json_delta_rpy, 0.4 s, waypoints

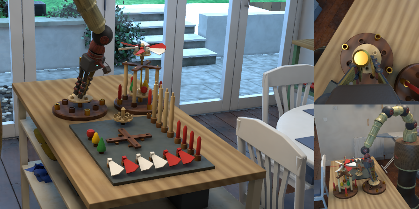R 637 247 890, -13 37 -92, 94 33 0, 20. Base. Camera -308 -1543 1561, 56 75 -33, 81 -58 5

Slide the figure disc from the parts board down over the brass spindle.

{"arm": {"position": {"x": 0.6, "y": -0.3, "z": -1.8}, "rotation": {"roll": 0.0, "pitch": -0.1, "yaw": 0.0}, "grip": 0.23}, "base": {"forward": -0.1, "left": 0.0, "turn_left": 0.0}}
